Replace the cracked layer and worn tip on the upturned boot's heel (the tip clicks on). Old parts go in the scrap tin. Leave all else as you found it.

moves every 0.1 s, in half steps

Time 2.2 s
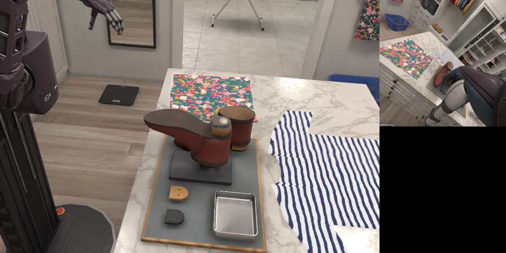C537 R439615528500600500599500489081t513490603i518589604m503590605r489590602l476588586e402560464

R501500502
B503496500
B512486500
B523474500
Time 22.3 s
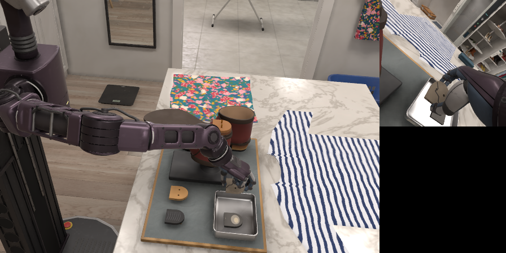C537 R542687425500600500600500490048t513510604i520571605m505570605r491535547l482535543e460622401

R504576499
R501558502
R499544503e505536503
R499530503
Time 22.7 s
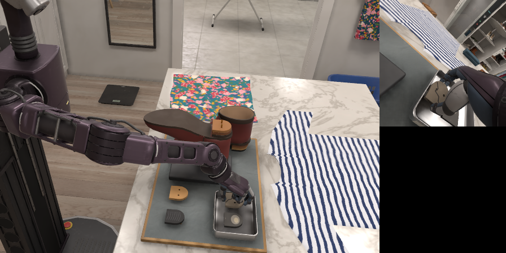C537 R543700425500600500600500490048t513510604i520571605m505570605r491535547l482535543e462630402

R498522501
hold
R499502503
hold
hold
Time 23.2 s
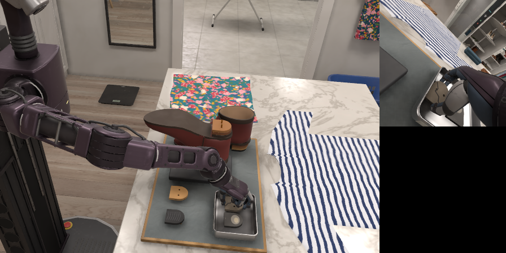C537 R543703425500600500600500490049t513509604i520571605m505571605r491535547l482535543e462632403

hold
R499500503t500513499i499493500m500493499
Rt501500500i500499500m500499500
Rt500498500i500502500m500502500
Rt500497500i500504500m500504500
Rt500490500i500511500m500511500r500500501l500500501
Rt500489500i500510500m500513500l500499503
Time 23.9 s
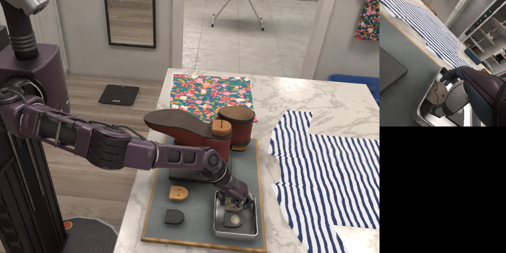C537 R543703425500600500600500490060t513504605i520576606m505576605r491535548l482535543e462633403

R498484501t500493500i500505500r500499505
R496466501m500504500r500499504l501499504
R494452502t500501500m500497500l500500503
R488450502r500500502
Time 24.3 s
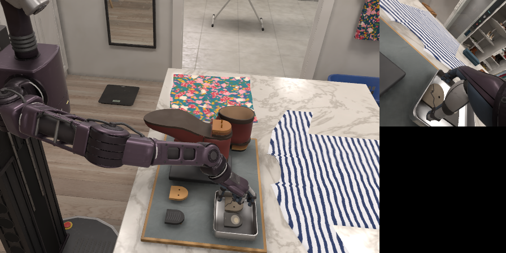C537 R543698424500600500600500490073t513497605i520582605m505584605r491534552l482534548e461630401

R473450500l500500501
R454454500r500500502
R427462502l501500501
R406476507r500500502
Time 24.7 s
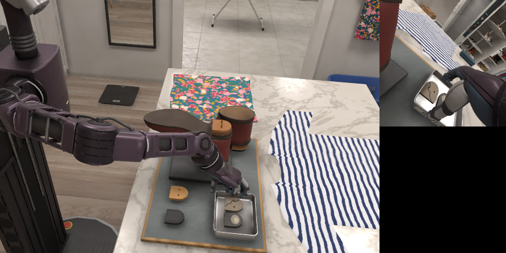C537 R535689424500600500600500490071t513498605i520581605m505581605r491534554l482534549e456622394

R393494513l500500501
R390510518l500499501
R395520521
R404524522
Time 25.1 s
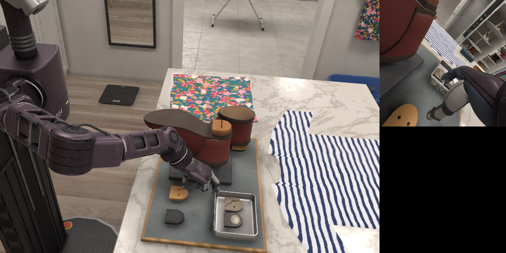C537 R514690427501600500600499490071t513498605i520581606m505581605r491534555l482533550e447620384

R421524523e478506478
R437520520
R455514516
R468508512
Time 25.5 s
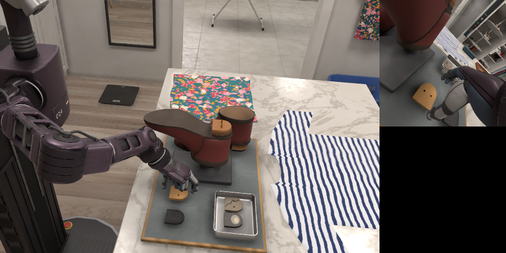C537 R501694430501600500600499490071t513498605i520581606m505581605r491534555l482533550e443621381

R482504508
hold
hold
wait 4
R501500502
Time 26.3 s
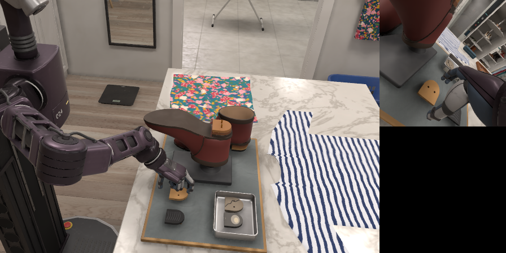C537 R499694431500600500600500490071t513498605i520581606m505581605r491534555l482533550e443622380

hold
hold
hold
R507510510
R516520518
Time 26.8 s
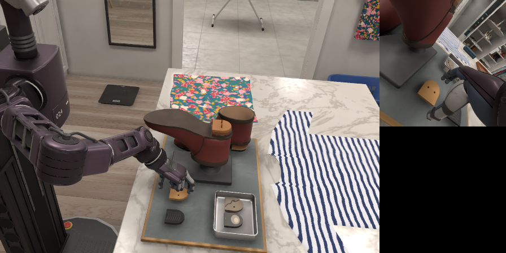C537 R499695431500600500600500490071t513498605i520581606m505581605r491534555l482533550e444622381

R519528519
R512530513500498500500
R504526507
R499520503
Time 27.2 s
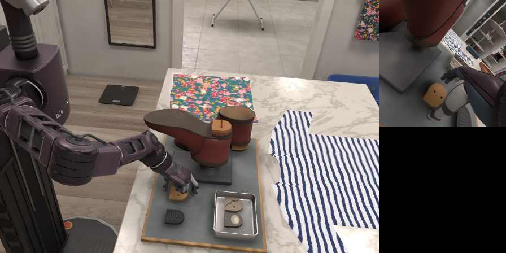C537 R502701434500600500600500491071t513498605i520581606m505581605r491534555l482533550e448626384

R499510503
hold
hold
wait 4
R498500501t500505500i500496500m500495500
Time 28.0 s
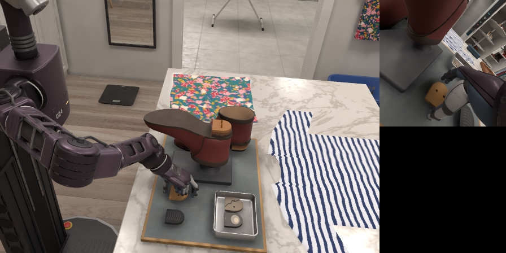C537 R502702434500600500600500491071t513498605i520581606m505581605r491534555l482533550e448627384

R498500501500502500500
Rt500504500i500496500m500495500
R498500501t500504500i500496500m500495500
Rt500504500i500496500m500495500
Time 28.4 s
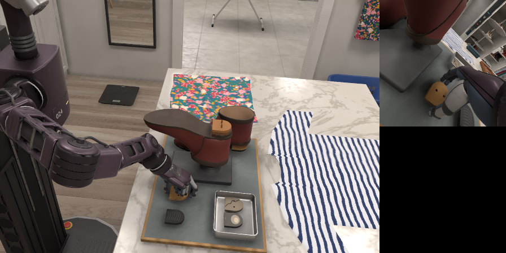C537 R502702434500600500600500490060t513503605i520576606m505575605r491534555l482533550e448627384

Rt500504500i500496500m500495500
Rt500504500i500496500m500495500
Rt500504500i500496500m500495500
Rt500499500i500495500m501500500
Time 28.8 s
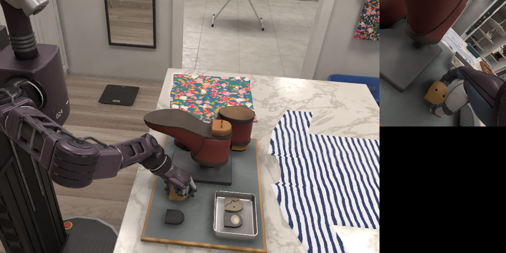C537 R502703434500600500600500490052t513507605i520571605m505570606r491534555l482533550e448627384

Rm500501500
Rt500505500i499499500m500497499
Rt501517499i499495500m500492499r500500498l501500498
Rt501526496i499490499m500488497
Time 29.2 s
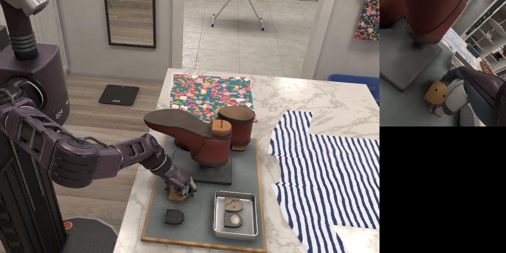C537 R502703434500600500600500490050t513508605i520570606m505570605r491534554l482533549e448627384

Rt501527495i499488498m500487497r500500497l501500498
Rt501527495i499486498m500485497l501500498
R499498503t502526495r500500498
R499496503r500500498l500500498
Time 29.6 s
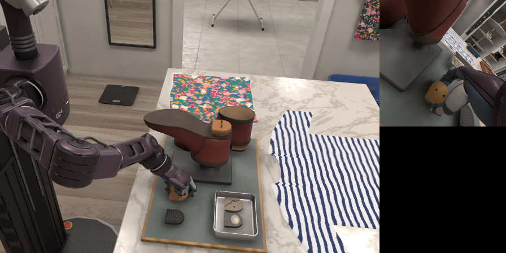C537 R502703434500600500600500490048t513509605i520569605m505569605r492534552l483533547e448627384

R499492503r500500498l500500498
R499480503
R498464501r500500498l500501498
R499446496
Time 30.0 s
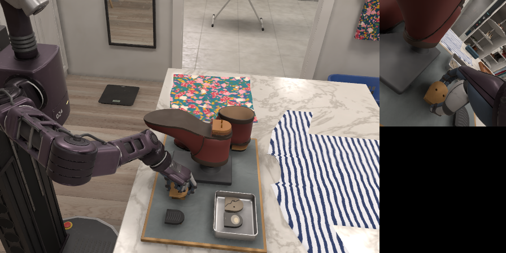C537 R502698433500600500600500490048t513509605i521569605m505569605r492533549l482534545e447625383

R501432491e481454492
R509416489r500501499l500501499
R518406490
R527398500
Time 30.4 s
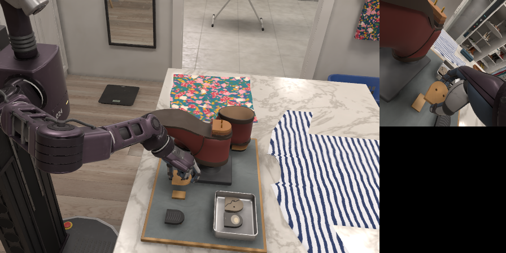C537 R504684431500600501600500490048t513509605i521569605m505569605r492534548l482535544e443616382

R535396512
R545400528r500501499
R550406539
R555414548e531456559
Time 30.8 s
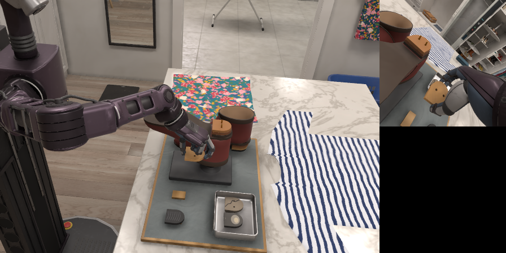C537 R514662436500600500600500490048t513509605i521569605m505569605r492535548l482535543e445606388

R557424555
R559436561
R555454562
R547474556
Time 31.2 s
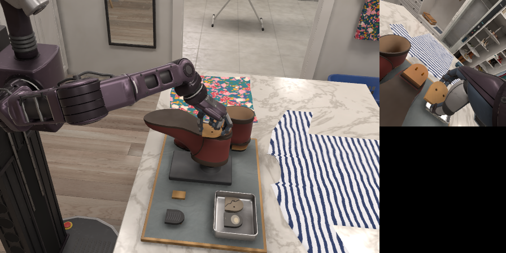C537 R525651448499600500600501490048t513509605i521569605m505569605r492535547l482535543e452600401

R539490549
R526498536
R516502524
R508502512
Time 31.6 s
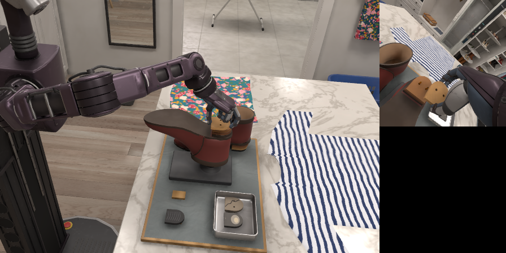C537 R531651454499600500600501490048t513509605i521569605m505569605r492535547l482535543e457601409

R502500508
hold
hold
hold
R499498503
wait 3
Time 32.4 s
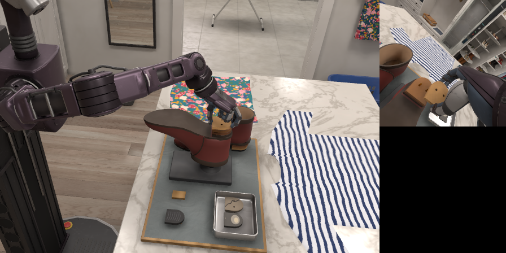C537 R531651454500600500600500490048t513509605i521569605m505569605r492535547l482535543e458602410

R499500517500502500500
R501500531500504500500t503527495r500501499
R503502541
R504504539
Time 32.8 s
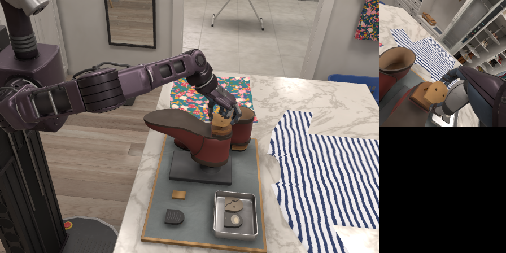C537 R532651459500600500599500488048t514508605i520569605m505569605r492536547l482535543e459602414

R502508527
R501510516
R499512509
R497512505
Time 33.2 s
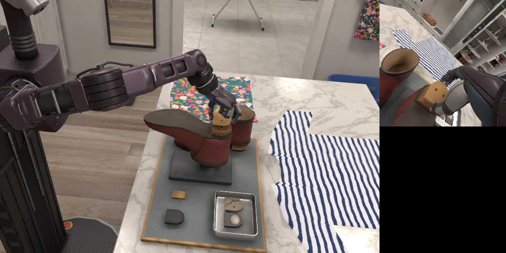C537 R533654462500600501599500488048t514508605i520569605m505569605r492536547l482535543e461603417

R497512503
R498510501
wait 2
R501504502
R503504501
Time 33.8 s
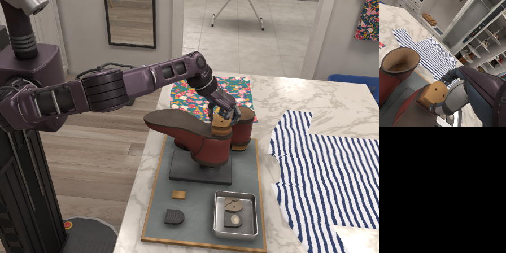C537 R533655462500600501599500488048t514508605i520569605m505569605r492536547l482535543e461603417

R501504504
R500504506t500527495
R498504507
R495504506
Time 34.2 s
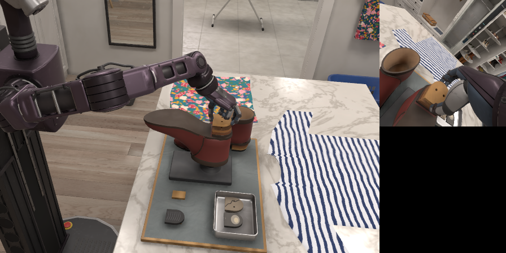C537 R533655462500600501599500488048t513508605i520569605m505569605r492536547l482535543e461603417

R492504502
R491504499
R494504495
R498504494
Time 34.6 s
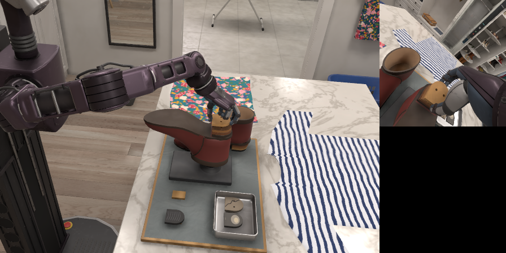C537 R532655462500600501599500488048t513508605i521569605m505569605r492536547l482535543e461603416

R501504496
R504504499
R505504503
R506504505
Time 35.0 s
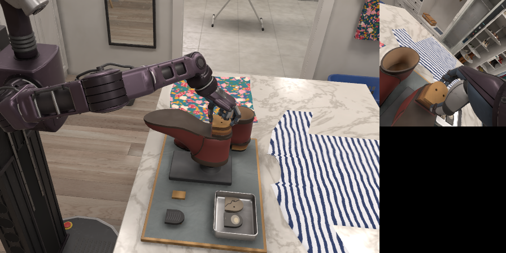C537 R533655462500600501599500488048t513508605i521569605m505569605r492536547l482535543e461604416

R502502508
R498498507
R495498506t503527495
R494498502
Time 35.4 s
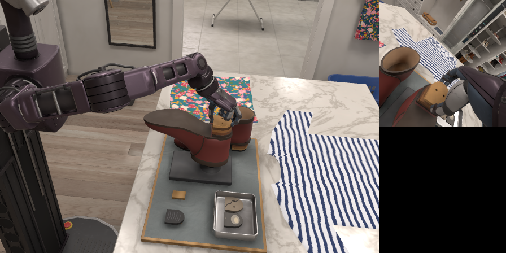C537 R533655462500600501599500488048t512508605i520569605m505569605r492536547l482535543e461604417

hold
hold
R497500503
hold
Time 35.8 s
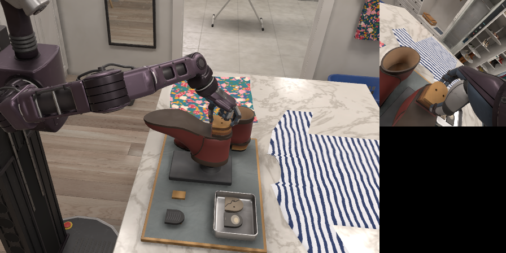C537 R533655462500600501599500488048t513508605i521569605m505569605r492536547l482535543e461604417

hold
hold
R497504503
R497510503
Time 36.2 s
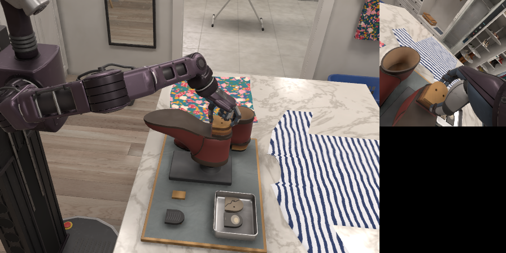C537 R533656462500600501599500488048t513508605i521569605m505569605r492536547l482535543e461604417

R497512503
R497510503
hold
hold
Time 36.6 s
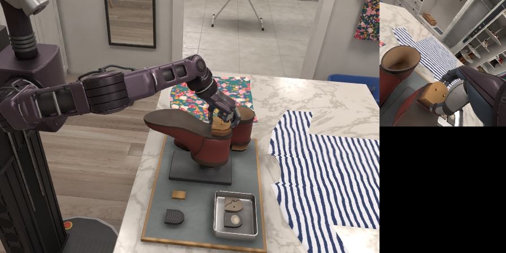C537 R533657462500600501599500488048t513508605i521569605m505569605r492536547l482535543e461604416

Rt501514499i499493500m500493499
R497502503t499500500i500499500m500500501
Rt500498500i500502500m500502500
Rt500496500i500504500m500504500
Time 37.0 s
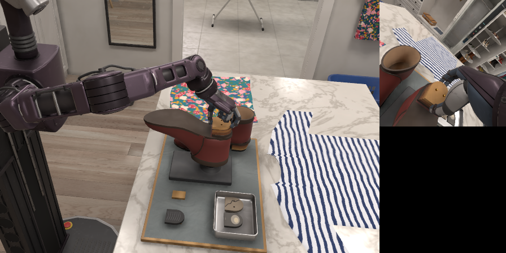C537 R533657462500600501599500488051t513507605i521570605m505570606r492536547l482535543e461604416

Rt500491500i500510500m500509500r500500501l500500501
R497496503t500490500i499511500m500512500r500497503l500499503
R499482503t500494500i499506500m500508500r500498505
R498468501t500499500m500502500r500499503l501498503
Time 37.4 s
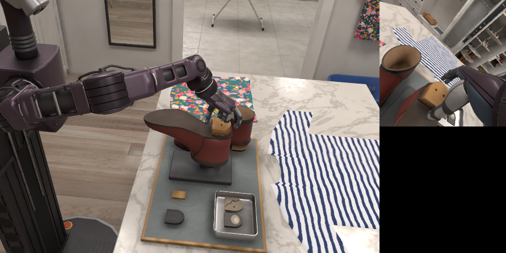C537 R532656462500600501599500488073t513497605i520582606m505582606r492534550l482534546e461604416

R491458492r500500502l501499503
R483458480m500499500r500501503l501499502e480470483
R471466461e471472461
R459482444r500500503l500500501
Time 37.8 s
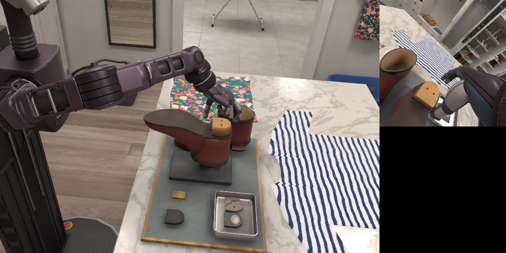C537 R531650460500600500599500489071t513497605i520581606m505581606r492534553l482532548e458599413

R450506428l500500501
R447528420l500500501
R446548423
R448560428498500501500
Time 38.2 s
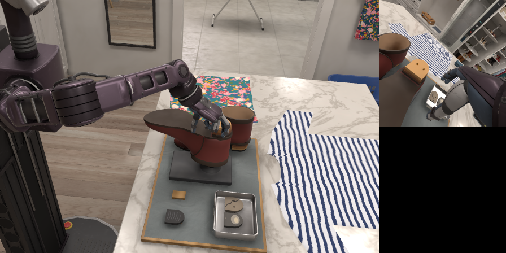C537 R520653443500600501599500488071t513498605i520581606m505581606r492534555l482532549e449600397

R452570435
R455576437498498501500
R457580438
R458582440
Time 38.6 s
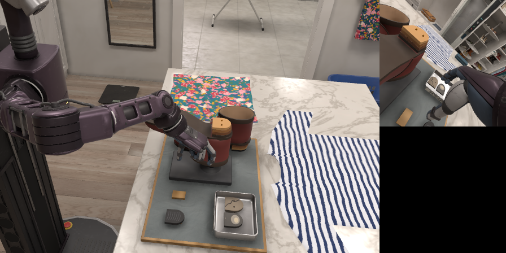C537 R512666431500600500599500489071t513498605i520581606m505581606r492534555l482532549e442608384

R457582442
R457580444500498500500
R459576444e456558455
R462568447e453552458
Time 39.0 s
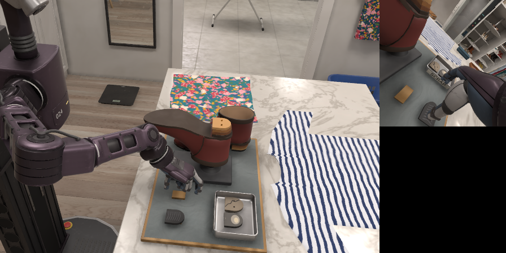C537 R504682420500600500600500490071t513498605i520581606m505581606r492534555l482532549e434619374

R468554453e458542467
R473542462e462534474
R479528475e471526482
R486520483e482522489
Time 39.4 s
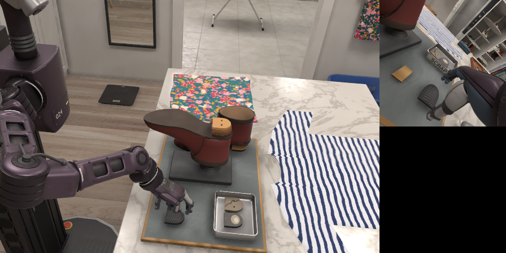C537 R498693410500600500600500490071t513498605i520581606m505581606r492534555l482532549e427626369

R493508492e490514495
hold
hold
hold
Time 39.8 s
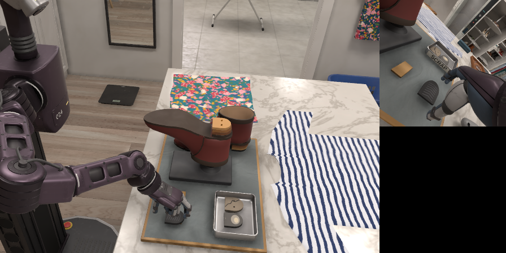C537 R497695409500600500600500490071t513498605i520581606m505581606r492534555l482532549e426628368

hold
R508508512
R517520520
R517528520
